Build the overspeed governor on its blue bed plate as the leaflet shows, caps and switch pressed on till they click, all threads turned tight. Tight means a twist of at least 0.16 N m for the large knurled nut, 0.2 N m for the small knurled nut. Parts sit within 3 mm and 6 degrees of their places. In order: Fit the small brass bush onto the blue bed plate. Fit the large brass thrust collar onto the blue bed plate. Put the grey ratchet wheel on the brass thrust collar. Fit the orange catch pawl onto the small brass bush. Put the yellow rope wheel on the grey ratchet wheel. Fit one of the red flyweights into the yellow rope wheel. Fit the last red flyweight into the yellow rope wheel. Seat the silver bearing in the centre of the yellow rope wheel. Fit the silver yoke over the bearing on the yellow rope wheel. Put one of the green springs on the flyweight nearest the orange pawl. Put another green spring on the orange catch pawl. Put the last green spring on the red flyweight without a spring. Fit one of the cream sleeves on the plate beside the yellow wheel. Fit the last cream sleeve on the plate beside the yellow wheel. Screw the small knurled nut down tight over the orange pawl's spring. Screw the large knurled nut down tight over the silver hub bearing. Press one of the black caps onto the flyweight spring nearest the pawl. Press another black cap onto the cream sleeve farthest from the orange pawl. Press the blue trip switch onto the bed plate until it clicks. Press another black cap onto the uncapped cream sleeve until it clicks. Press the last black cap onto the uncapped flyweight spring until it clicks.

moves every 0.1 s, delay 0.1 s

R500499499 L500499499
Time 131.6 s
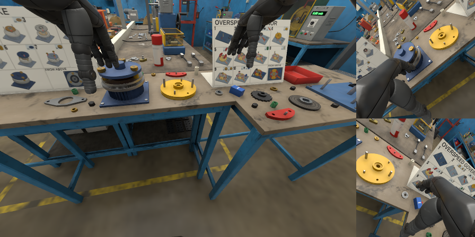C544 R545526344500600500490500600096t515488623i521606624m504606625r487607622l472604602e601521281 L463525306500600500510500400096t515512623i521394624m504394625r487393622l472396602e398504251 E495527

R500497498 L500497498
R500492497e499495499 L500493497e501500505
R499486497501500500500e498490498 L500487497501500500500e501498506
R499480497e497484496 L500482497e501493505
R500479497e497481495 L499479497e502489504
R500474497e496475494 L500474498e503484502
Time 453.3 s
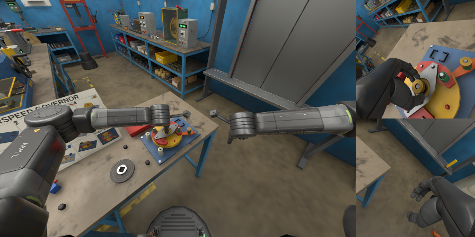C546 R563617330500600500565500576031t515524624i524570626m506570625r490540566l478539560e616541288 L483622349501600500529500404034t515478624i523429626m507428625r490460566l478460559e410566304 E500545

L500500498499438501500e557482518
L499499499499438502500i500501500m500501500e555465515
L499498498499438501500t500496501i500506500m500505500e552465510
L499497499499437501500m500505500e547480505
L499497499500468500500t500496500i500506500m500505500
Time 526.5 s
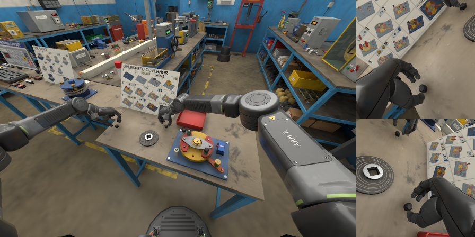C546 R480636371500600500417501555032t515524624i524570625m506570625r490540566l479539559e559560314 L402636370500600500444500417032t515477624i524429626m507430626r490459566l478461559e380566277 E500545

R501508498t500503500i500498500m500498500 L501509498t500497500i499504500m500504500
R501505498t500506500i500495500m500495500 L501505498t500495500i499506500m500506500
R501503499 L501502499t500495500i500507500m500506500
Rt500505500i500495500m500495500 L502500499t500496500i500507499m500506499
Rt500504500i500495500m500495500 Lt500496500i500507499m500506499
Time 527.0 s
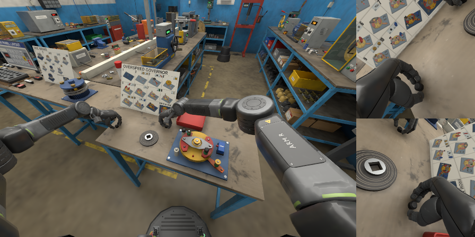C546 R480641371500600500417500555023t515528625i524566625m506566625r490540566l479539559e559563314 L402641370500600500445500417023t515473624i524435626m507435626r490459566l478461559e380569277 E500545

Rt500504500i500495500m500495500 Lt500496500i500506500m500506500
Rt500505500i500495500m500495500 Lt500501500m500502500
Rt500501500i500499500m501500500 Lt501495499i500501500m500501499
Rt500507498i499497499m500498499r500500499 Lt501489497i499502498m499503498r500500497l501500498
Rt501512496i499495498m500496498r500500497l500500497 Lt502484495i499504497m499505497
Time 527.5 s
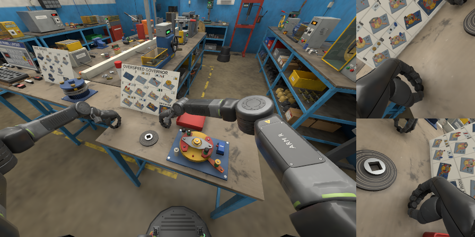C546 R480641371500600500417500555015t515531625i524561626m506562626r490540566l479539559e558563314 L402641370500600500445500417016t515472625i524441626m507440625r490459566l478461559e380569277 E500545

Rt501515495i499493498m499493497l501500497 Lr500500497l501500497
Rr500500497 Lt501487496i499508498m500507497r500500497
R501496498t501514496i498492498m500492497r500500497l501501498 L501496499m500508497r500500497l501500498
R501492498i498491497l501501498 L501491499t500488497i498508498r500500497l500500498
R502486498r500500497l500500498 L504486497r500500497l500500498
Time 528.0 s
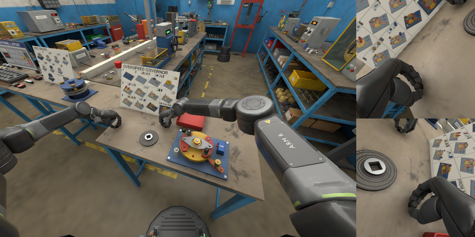C546 R480641371500600500417500555013t515533624i524562626m506561625r490540562l479539556e559563314 L402641370500600500445500417013t516468624i524440625m506440625r490460561l479461556e380569277 E500545

R504480496r500500497l500500498 L510483494500499500500
R508474493e510477501 L518483490500497500500m500506498r500499497l500499498
R512471490t502515495m499494497r500501497l500501498 L526485487500495500500
R515467487 L534488483500494500500
R519464484 L539491479500493500500r499499499l500499498
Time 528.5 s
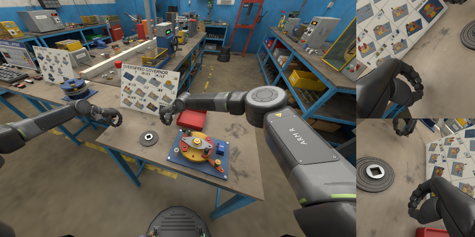C546 R483631369500600500417500555013t515533625i524561625m506561625r490540558l479540553e564554314 L408634367500600500448500415013t515469624i524441625m506440625r490459557l479460553e378564274 E500545

R522459482r500501499l500501499 L545490476500491500500e496487496
R524455480 L550490474499489500500
R523461480 L556489472499486500500r500499499
R520475483m500494498r499501499e522481490 L558489470500484500500
R514489488e512489494 L561488469501483500500
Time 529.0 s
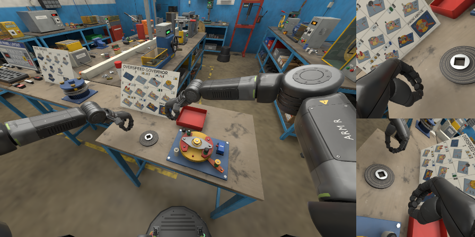C546 R493612361500600501417500555013t515533624i524561625m506561625r490542557l478542551e579539311 L431630355500600499463499407013t515469624i524441625m506440625r490458556l478459551e376560273 E500545

R507496494 L561488469500482500500
L563488469500482500500
L562488469500482500500
L562488468500483500500e546508543
L562488467499483500500e556505545
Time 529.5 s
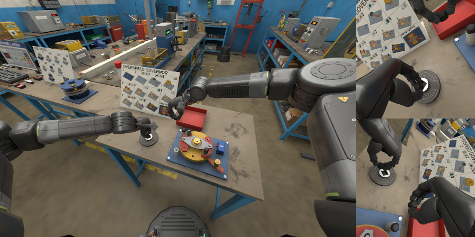C546 R496609358500600500417500555013t515533624i524561625m506561625r490542556l478542551e582536309 L462624341500600501492500400013t515469624i524441625m506440625r490458556l478459551e387563287 E500545

L562489468499485500500e564507542
L561490469500487500500e570507537
L553497472500490500500
L540506479500492500500
L523510487499495500500
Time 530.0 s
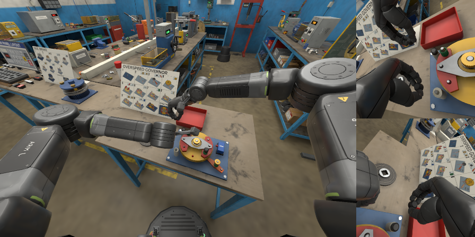C546 R496609358500600500417500555013t515533624i524561625m506561625r490542556l478542551e581536309 L492620326501600501517501401013t515469624i524441625m506440625r490458556l478459551e417567306 E500545

L509507494
hold
hold
L499499499
hold
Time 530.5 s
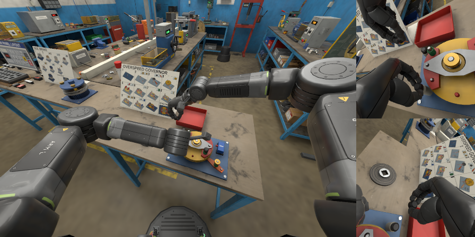C546 R496609358500600500417500555013t515533624i524561625m506561625r490542556l478542551e582536309 L498623323501600500521500402013t515469624i524441625m506440625r490458556l478459551e425570308 E500545

hold
L500500498502500503500e507495502
L499501498504500505500e511490504
Rt501514495 L499502498504500504500e509489504
L499504498
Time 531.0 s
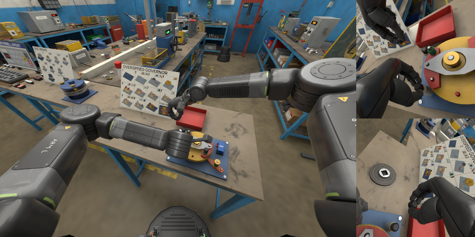C546 R496609358500600500417500555013t515533624i524561625m506561625r490542556l478542551e582536309 L497624323496600503521504402013t515469624i524441625m506440625r490458556l478459551e427569309 E500545

L500505499e502496501
L500505499e501500500
L500504499e501501500
L500504498
L500503499
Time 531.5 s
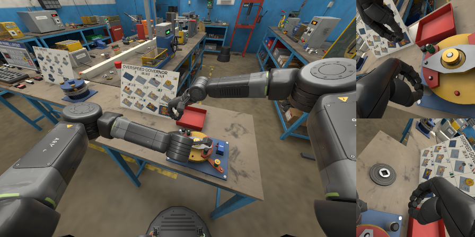C546 R496609358500600500417500555013t515533624i524561625m506561625r490542556l478542551e582536309 L497626323496600504521505402013t515469624i524441625m506440625r490458556l478459551e428567310 E500545

hold
hold
hold
L500504499
L500507499
L500510499
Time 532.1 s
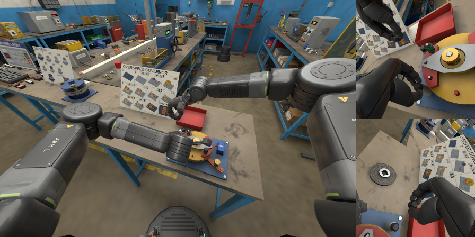C546 R496609358500600500417500555013t515533624i524561625m506561625r490542556l478542551e582536309 L497627323496600504521505402013t515469624i524441625m506440625r490458556l478459551e428568310 E500545

L500511499
L500510498
L500507498
L500502498
L500497498
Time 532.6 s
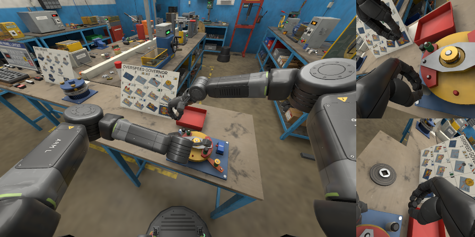C546 R496609358500600500417500555013t515533624i524561625m506561625r490542556l478542551e581536309 L497628323496600505521505402012t514468624i523442625m506440625r490458556l478459551e428569310 E500545

L500494498
L500492498
L500492498500500500500
hold
hold
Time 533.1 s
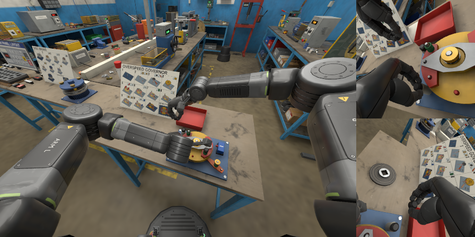C546 R496609357500600500417500555013t515533624i524561625m506561625r490542556l478542551e581536308 L497627322495600503521504402014t515469624i524441625m506439626r490458556l478459551e428568309 E500545

hold
Lt501487496m499508496r500499500
L500495499t501493498i499504499m500504498
Rt501513496m500493497 L500494499t500501500i500501500m501500500r500501500
Li500499500m500499500r500501500
Lt500501500i500498500m500498500
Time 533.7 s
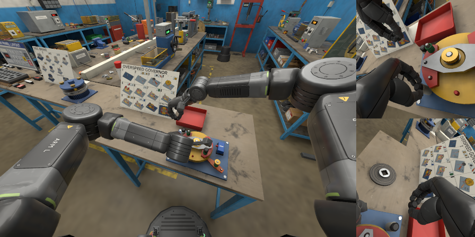C546 R496609357500600500417500555013t515533624i524561625m506561625r490542556l478542551e582536308 L497626322496600504521504402015t515469624i524440626m506439626r490457556l478459551e428568309 E500545

L499497498t500502500i500497500m500498500
L499492499t500503500i500497500m500497500
L496486499t500505500i500494500m500494500r500501503l500500502
L491481498500501500500t500503500m500496499r500501504l500501503e491483500
R505498494 L482481495500502500500i500496500r500501507l501502506e481471499
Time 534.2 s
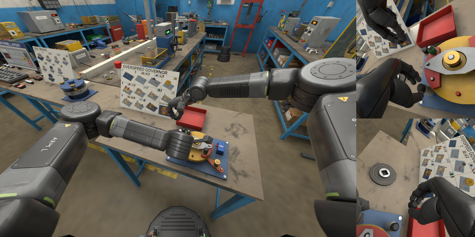C546 R496609358500600500417500555013t515533624i524561625m506561625r490542556l478542551e581536309 L497622323495600503521504402023t515473624i524436626m506434626r490458557l478459551e427566310 E500545

R515495486500499500500 L471483494500503499500l500501504e468471494
R527497477 L466493493499503499500r500501504e461484489
R536504469 L468504493499503500500r500500502l500500502
R534512470 L478508495499502500500r500500502
R525519478 L490506497r500500502
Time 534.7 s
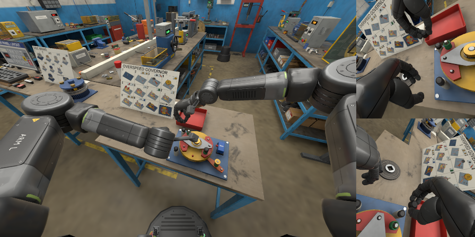C546 R506609350500600500416500555013t515533624i524561625m506561625r490542556l478542551e592533304 L484617320497600503517504401028t514475624i524432626m506432625r490460564l478460557e413557306 E500545

R514517489 Ll501500502
hold
R501502498500499499500
L499499499
R499498498
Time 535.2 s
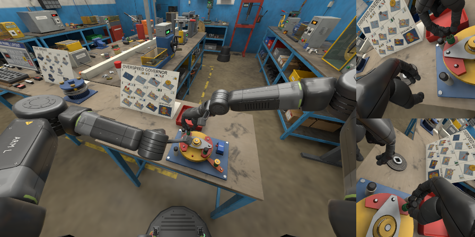C546 R513615345500600500416500554013t515533624i524561625m506561625r490542556l478542551e598536301 L481619320497600502516503401028t514475624i524432626m506432625r490460566l479461559e410558304 E500545

hold
hold
R499499500
L499500500
R499499500
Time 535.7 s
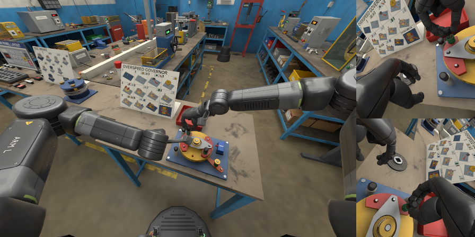C546 R513615345501600500416501554013t515533624i524561625m506561625r489542556l478542551e598536301 L481619320497600503516503401028t514475624i524432626m506432625r490460566l479461560e410558305 E500545

hold
hold
hold
R501500497501500501500
R501501495502500502500e502496498
R501502496e501498499
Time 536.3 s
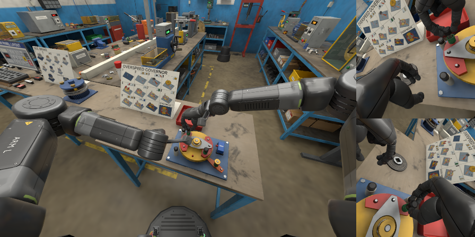C546 R513615344500600501416500554013t515533624i524561625m506561625r489542556l478542551e598536301 L481619320497600503516503401028t514475624i524432626m506432625r490460566l479461560e410558304 E500545

R500503498
R500506499
R500505499
R499504499
R499504498
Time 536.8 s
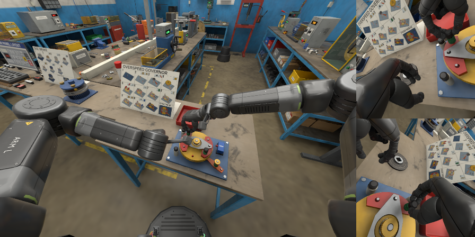C546 R513618344499600501416498554013t515533624i524561625m506561625r490542556l478542551e599536301 L481620320497600502516503401028t514475624i524432626m506432625r490460566l479461560e410558304 E500545

hold
hold
hold
R500504499
R500507499
R500509498
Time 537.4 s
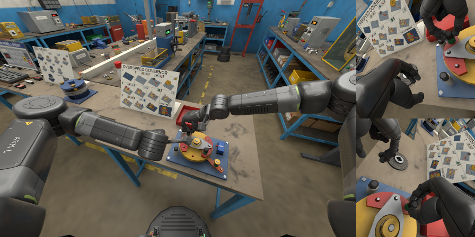C546 R513619344499600502416498554013t515533624i524561625m506561625r490542556l478542551e598537302 L481619320497600503516503401028t514475624i524432626m506432625r490460566l479461560e410558304 E500545

R501510498
R501510498
R501508497
R502503497
R502498497
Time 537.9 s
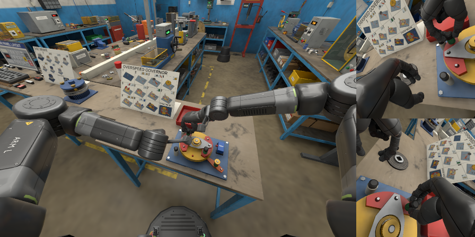C546 R513620345498600502416497554012t515533624i523560625m506560623r490542556l478542551e598539302 L481620320497600503516503401028t514475624i524432626m506432625r490460566l479461560e410558305 E500545

R501494497
R501493498
R500494499
hold
R499495498
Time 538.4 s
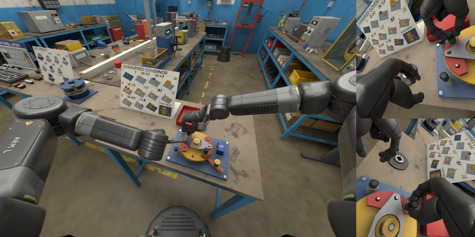C546 R513619344499600501416499554013t515532624i524560625m506560625r490542556l478542551e599537301 L481620320497600502516503401028t514475624i524432626m506432625r490460566l479461560e410558304 E500545

hold
hold
hold
R500496499t501507498i499496498m500497499 L485489499500505500500t501505500i500495500m500495500
R500495499t500501500i500501500m500500501 L468481499499511499500t501511500i500489500m500489500
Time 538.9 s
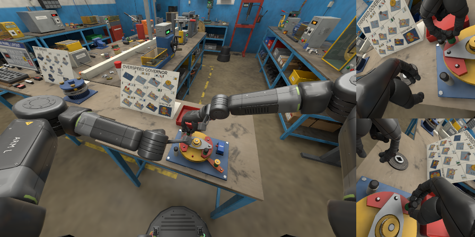C546 R513619344499600501416498554013t515532624i524560625m506560625r490542556l478542551e599537301 L481619320497600502516503401028t515475624i524432626m506432625r490460566l479461560e410558304 E500545

Rt500499500m500501500e499499500 L449479499499517498500t500515500i500485500m500485500e428475451
Rt500498500i500501500m500501499 L440483498498520498500t500514500i500486500m500486500e420477431
R499495498t500498500i500501500m500502499 L447493498498518498500
R500492498t500501500i500499500m500499500 L461504499499514499500
R502486499t500495500i500505500m500505500r500499502l500499501 L478508500
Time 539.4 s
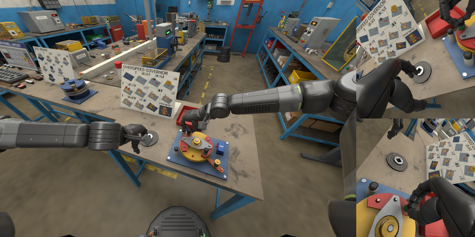C546 R513617344499600502416498554018t515530624i524563625m506563625r490542556l478542551e600537301 L457613319500600500487500401064t515492625i524414626m507414625r490460566l479461560e380550280 E500545

R504481499500501500500t500490500i500511500m500511500r500499504l501498503 L493503500500503500500
R508475498t500485500i500516500m500516500l501497504e506485491
R510472496500502500500t500483500i500518500m500518501r500499506l501499505 L501500499
R513467493500503500500t500486500i500514500m500514500
R515462492500504500500r500499505l500500503
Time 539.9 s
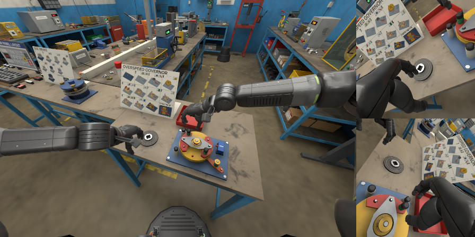C546 R516606343499600502417498556053t515513625i524581626m506582626r490541562l479539556e602531298 L453614319500600500482500402065t515493625i524413626m507413625r490460566l479461560e374551271 E500545

R518458491499504500500r500500502
R521455492499505499500r500500502l500500502e516483477
R523451491499505499500e517482474
R523450490500505500500e517485473
R521460490500504500500
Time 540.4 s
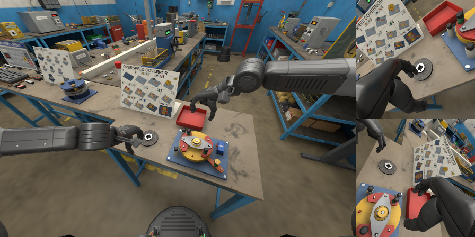C546 R526583339500600501422499563065t515507625i524587626m506587625r490540566l478539559e611523287 L453615319500600500482500402065t515493625i524413626m507413625r490460566l479461560e374551271 E500545

R518477492499503500500
R511490495
hold
hold
hold
